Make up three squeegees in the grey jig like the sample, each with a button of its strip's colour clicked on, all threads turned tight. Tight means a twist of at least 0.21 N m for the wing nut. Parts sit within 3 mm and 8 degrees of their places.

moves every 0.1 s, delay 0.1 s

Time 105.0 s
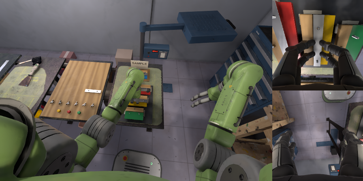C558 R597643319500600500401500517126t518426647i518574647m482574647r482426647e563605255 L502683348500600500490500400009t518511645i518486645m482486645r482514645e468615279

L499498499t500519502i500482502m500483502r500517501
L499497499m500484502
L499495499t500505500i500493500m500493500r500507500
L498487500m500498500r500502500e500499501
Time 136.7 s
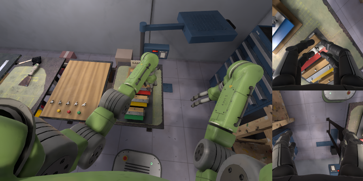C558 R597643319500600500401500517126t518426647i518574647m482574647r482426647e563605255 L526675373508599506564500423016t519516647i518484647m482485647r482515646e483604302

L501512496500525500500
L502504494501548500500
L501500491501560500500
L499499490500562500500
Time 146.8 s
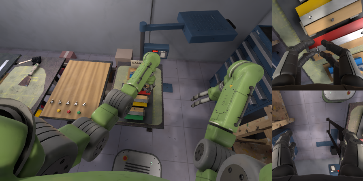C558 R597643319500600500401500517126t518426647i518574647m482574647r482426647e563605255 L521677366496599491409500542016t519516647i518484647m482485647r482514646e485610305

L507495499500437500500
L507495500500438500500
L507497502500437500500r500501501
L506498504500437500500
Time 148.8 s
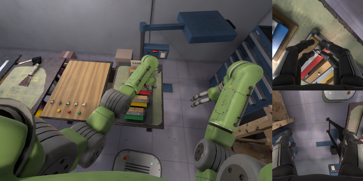C558 R597643319500600500401500517126t518426647i518574647m482574647r482426647e563606255 L527680372509599505545500410016t519516647i518484647m482484647r482516647e484605302

L500499490500562500500
L498500491500563500500r500499499
L496499492500563500500m500501500
L494499492500562500500e503504506
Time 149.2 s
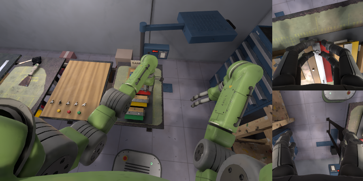C558 R597643319500600500401500517126t518426647i518574647m482574647r482426647e563606255 L527680368509599496458500409016t519516647i518484647m482484647r482516647e484606304

L493499493500562500500e503505505
Re501500502 L492499495500563500500r500498499e504505505
L491499496500563500500
L491499499500563500500m500502499
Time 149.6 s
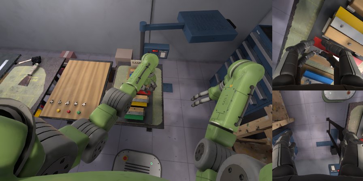C558 R597642319500600500401500517126t518426647i518574647m482574647r482426647e563605255 L524679366503599490403500476016t519516647i518484647m482484647r482517647e484607305

L491499500500562500500
L492499502500563501500r500497499
L493499504500562500500r500497500
L494499505500563500500
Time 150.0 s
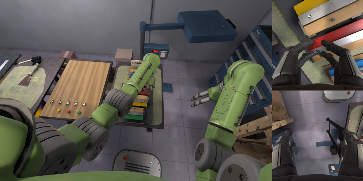C558 R597642319500600500401500517126t518426647i518574647m482574647r482426647e563605255 L520679367493599492421500561016t519516647i518484647m482485646r482517646e486609305

L495499505500554500500
L498497500500513500500r500497499
L502495495500468500500
L504493493501443500500m500500501r500497499
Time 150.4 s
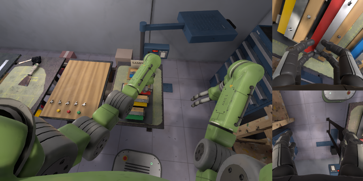C558 R597642319500600500401500517126t518426647i518574647m482574647r482426647e563605255 L519679368491599495454501589016t519516647i518484647m482485646r482515647e486612305

L505493493500437500500r500499500
L506494495500436500500m500499500r500501500e498491503
L507494497500437500500e498494502
L507495499500437500500r500502500
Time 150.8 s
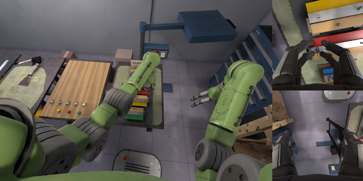C558 R597642319500600500401500517126t518426647i518574647m482574647r482426647e563605255 L522676366498599490402500520016t519516647i518484647m482485647r482514646e485608305

L508496500500437499500
L507498502500438500500
L506498504500438500500
L504499505500438500500
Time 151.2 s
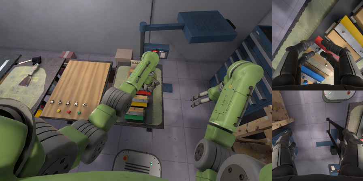C558 R597643319500600500401500517126t518426647i518574647m482574647r482426647e563605255 L526676367506599492423500436016t519516647i518484647m482484646r482516646e484606305

L503499506500437499500
L501499508500437499500
L499499508500437500500e499499497
L497499507500438500500
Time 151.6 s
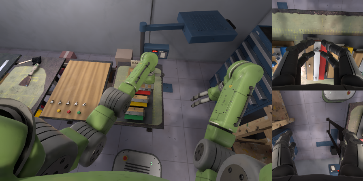C558 R597643319500600500401500517126t518426647i518574647m482574647r482426647e563605255 L527676370511599500502499400016t519516647i518484647m482484646r482516646e483604303

L497499506501442500500
L497500503500462500500
hold
hold
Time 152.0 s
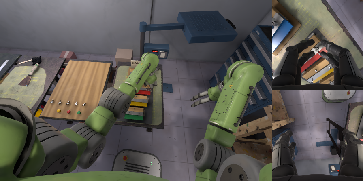C558 R597642319500600500401500517126t518426647i518574647m482574647r482426647e563605255 L526676373508599506564499423016t519516647i518484647m482484646r482516646e483603302

L499499499501500500500
hold
hold
L499507499t500502500i500498499m500498500r500502500
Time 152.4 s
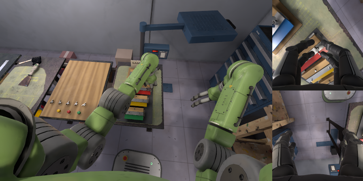C558 R597642319500600500401500517126t518426647i518574647m482574647r482426647e563605255 L526675373508599507564500423016t519516647i518484647m482484646r482516646e483603302

L499514499500504500500
L501512496500525500500
L502504493500548500500i500499500
L501501491500560500500
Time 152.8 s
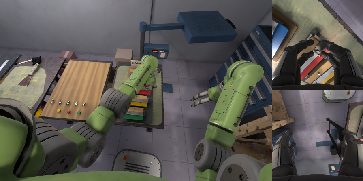C558 R597642319500600500401500517126t518426647i518574647m482574647r482426647e563605255 L527680372509599505545500411019t519518647i518483646m482483646r482517646e483604302

L500499491500562500500
L498499491500562500500
L496499491500563500500r500499500
L494499492500563500500e502504505
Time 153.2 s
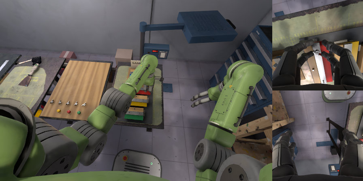C558 R597642319500600500401500517126t518426647i518574647m482574647r482426647e563605255 L527680368509599496459500409019t519518647i518482646m482482646r482518647e484606304

Re501500502 L493499493499563500500e503505505
L492499495499562500500m500501500r500498500
L492499497500562500500
L491499498500563500500
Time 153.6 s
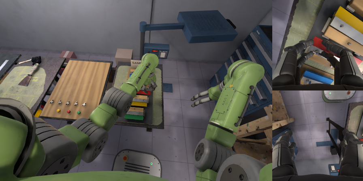C558 R597642319500600500401500517126t518426647i518574647m482574647r482426647e563605255 L524679366502599490403500475019t519518647i518482646m482482647r482519647e485607305

L491499499500563500500m500501500
L492499502500563500500
L493499504500562500500r500497499
L493499505500562500500m500501500
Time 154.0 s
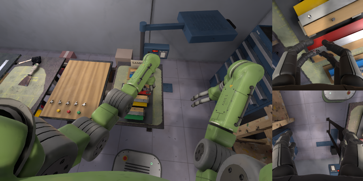C558 R597642319500600500401500517126t518426647i518574647m482574647r482426647e563605255 L520679367494599492420500561019t519518647i518482646m482482647r482519647e486609305

L495499505500555500500
L498497500500515500500
L502495495500471500500r500497499
L504494493500448500500r500497499
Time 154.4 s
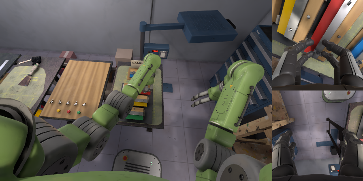C558 R597642319500600500401500517126t518426647i518574647m482574647r482426647e563605255 L519679368491599495455500589019t519518647i518482646m482483647r482517647e486611304

L504493494500443500500r500499500
L505493495500442500500r500501500e498492502
L506494496500442500500e498494501
L507495498500442500500r500502500e498495501
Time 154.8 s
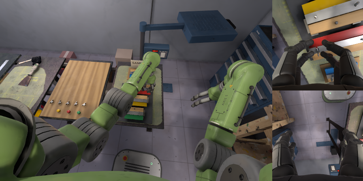C558 R597642319500600500401500517126t518426647i518574647m482574647r482426647e563605255 L522676366497599490404500529019t519518647i518482646m482483647r482516646e485608305

L507496500500443500500
L506498501500443500500
L506499502500443500500
L505499504500443500500
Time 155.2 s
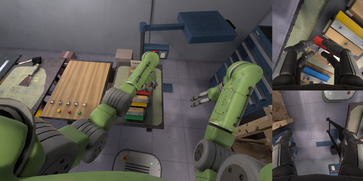C558 R597643319500600500401500517126t518426647i518574647m482574647r482426647e563606255 L525676366505599491414500450019t519518647i518482646m482483647r482518646e485607305

L504499505500442499500
L502499506501442500500
L501499506501442500500
L500501507500443500500
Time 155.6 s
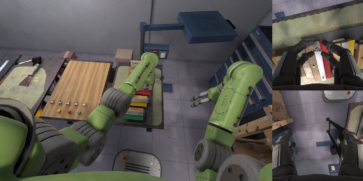C558 R597643319500600500401500517126t518426647i518574647m482574647r482426647e563606255 L527676369510600498479500402019t519518647i518482646m482483647r482518646e484605304

L498503507500443499500
L497506507501443500500
L495508505500442500500e501505498
L494508504500442500500e501508498
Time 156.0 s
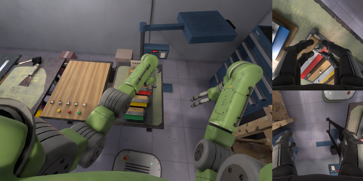C558 R597643319500600500401500517126t518426647i518574647m482574647r482426647e563606255 L526678373508600506557500418019t519518647i518482646m482483647r482518646e483603302

L493507503501446500500e502505499
L495504502501466500500e502500500
L497501500500486500500e501499501
L499500499
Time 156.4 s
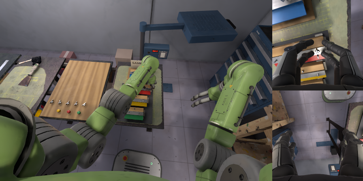C558 R597642319500600500401500517126t518426647i518574647m482574647r482426647e563605255 L524680374504599510594500465019t519518647i518482646m482483647r482518646e484604302

hold
Lt500497500i500502500m500503500r500498500
Lt500495500i500504500m500505500r500496500
Lt500495500m500505500r500496500
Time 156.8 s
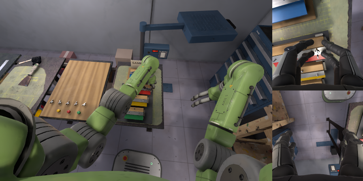C558 R597642319500600500401500517126t518426647i518574647m482574647r482426647e563605255 L524680374503599509594500467017t519516647i518483646m482484647r482517646e484604302

Lt500495500i500504500m500506500r500496500
Lt500495500i500504500m500501499r500496500
Lt500495500i500504500m500500499r500495500
Lt500495500i500504500r500501500
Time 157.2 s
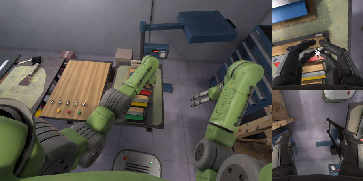C558 R597642319500600500401500517126t518426647i518574647m482574647r482426647e563605255 L524680374503599509594500466005t519509647i518488646m482486647r482513647e484604302

Lt500495500i500504500r500501500
Lt500497500i500504501
Li500504500
L500499499500504500500t500497498i500504498m500504498r500496498
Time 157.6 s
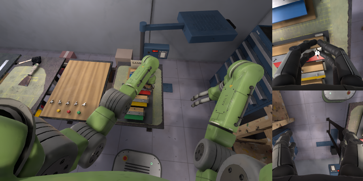C558 R597642319500600500401500517126t518426647i518574647m482574647r482426647e563605255 L524680374503600509594500466000t519505647i518491647m482486647r482514647e484604302

L502499497500525500500t500495498i500506497m500507498r500493498
L505499495500547500500t500496498i500504497m500505498r500494498
L505499494500558500500
L504499493500561499500
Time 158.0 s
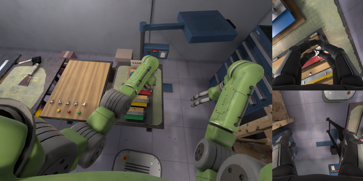C558 R597642319500600500401500517126t518426647i518574647m482574647r482426647e563605255 L526680373507600507571500429000t519504646i518492646m482487646r482511646e484605302

L502500492500562499500m500504499
L500500491500562500500
L499500491500561500500
L497500491500561500500
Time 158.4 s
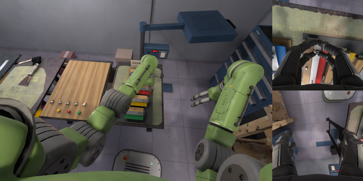C558 R597642319500600500401500517126t518426647i518574647m482574647r482426647e563605255 L527680370510600499491500400000t519504646i518492646m482488646r482512646e484606303

Re500499501 L495500492500561500500e502505505
L494500493499562500500e503504505
L493500494499562500500t500498499
L492500495499561500500
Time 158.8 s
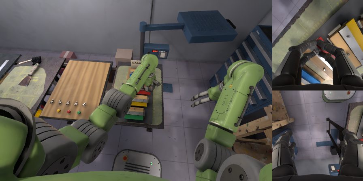C558 R597642319500600500401500517126t518426647i518574647m482574647r482426647e563605255 L525680367506599491418500443000t519504646i518492646m482488646r482512646e484608305

L491500497500562500500
L492500499500557500500i500504499
L494500499500537500500
L497500499500515500500
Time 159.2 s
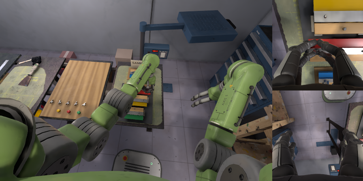C558 R597642319500600500401500517126t518426647i518574647m482574647r482426647e563605255 L522680366498599490402500521000t519504646i518492646m482488646r482513646e485609305

hold
Li500504498
L499500499500504500500
L497500500500522500500
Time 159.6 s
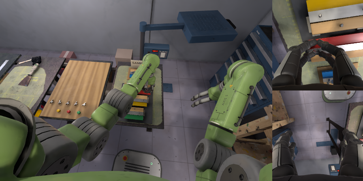C558 R597642319500600500401500517126t518426647i518574647m482574647r482426647e563605255 L522680366497599490404500527000t519505646i518492646m482488646r482513647e485610305

L494500501500542500500
L494500503500553500500
L494500504500551500500
L496500502500534500500
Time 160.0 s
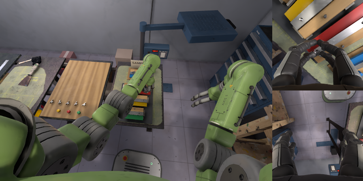C558 R597642319500600500401500517126t518426647i518574647m482574647r482426647e563605255 L520680367492599493434500575000t519505646i518492646m482488646r482514647e486611305

hold
hold
hold
L498500500500512501500
